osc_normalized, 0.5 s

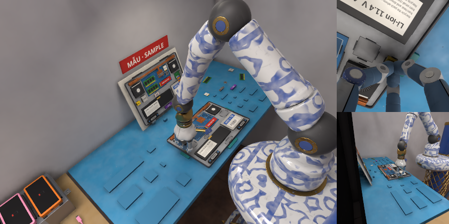R 443 43 30, 0 0 -100, 1 100 0, 0, tips 0 -5 146, 5 4 146, -5 4 146. Base. Camera 40 474 775, 56 -49 -67, -73 -67 -12

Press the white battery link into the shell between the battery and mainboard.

[-0.003, -0.002, 0.087, 0.000, 0.000, 0.000, 0.76, 0.000, -0.201, 0.087, 0.216, 0.122, 0.130, -0.210, 0.122, 0.130, 0.000, 0.000, 0.000]
